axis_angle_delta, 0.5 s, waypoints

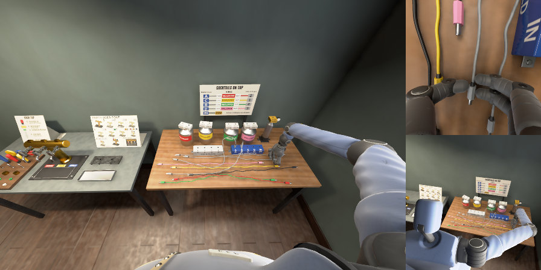R 777 -663 2, 1 0 -100, 100 -6 1, 11, tips 0 -20 158, 15 12 160, -15 15 160. Base. Camera 139 -16 970, 72 -5 -70, -8 -100 -1

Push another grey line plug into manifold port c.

position: -0.1 0.0 -0.1; rotation: 0.05 0.99 0.13 0.1; gripper: 0.9; thumb: 0.0 -0.1 0.0; index: 0.0 -0.8 0.0; middle: 0.0 0.0 0.0
base: 0.0 0.0 0.0
